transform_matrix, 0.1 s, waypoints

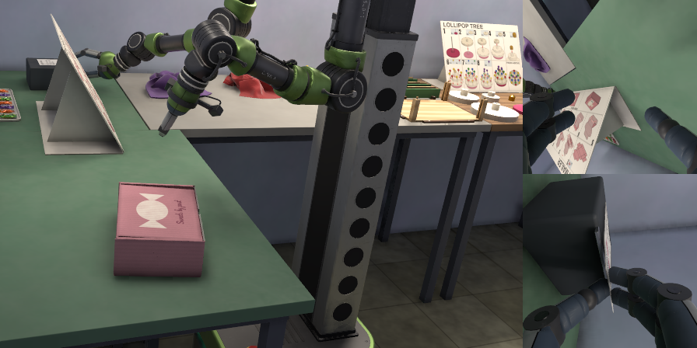R 554 -668 79, 90 -43 -5, 5 -2 100, 0, tips 0 -7 144, 12 6 146, -12 6 146. L 441 151 179, -3 -74 -67, 58 54 -61, 66, tips 0 42 146, 12 -41 146, -12 -41 147. Base. Camera 822 1505 650, -38 -84 -38, -92 36 13
right matrix: 0.427 0.047 0.903 0.554 0.904 -0.021 -0.426 -0.668 -0.001 0.999 -0.051 0.079; gripper: 0.000; thumb: 0.000 -0.007 0.144; index: 0.012 0.006 0.146; middle: -0.012 0.006 0.146
left matrix: -0.813 0.582 -0.025 0.441 0.408 0.538 -0.738 0.151 -0.415 -0.610 -0.675 0.179; gripper: 0.066; thumb: 0.000 0.042 0.146; index: 0.012 -0.041 0.146; middle: -0.012 -0.041 0.147
base: 0.000 0.000 0.000

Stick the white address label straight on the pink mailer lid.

right matrix: 0.423 0.057 0.904 0.515 0.906 -0.027 -0.422 -0.642 0.000 0.998 -0.063 0.116; thumb: 0.000 0.006 0.138; index: 0.012 -0.004 0.141; middle: -0.012 -0.005 0.141
left matrix: -0.811 0.585 -0.021 0.441 0.407 0.538 -0.738 0.152 -0.421 -0.607 -0.674 0.179; gripper: 0.067; thumb: 0.000 0.043 0.146
base: 0.000 -0.001 0.000
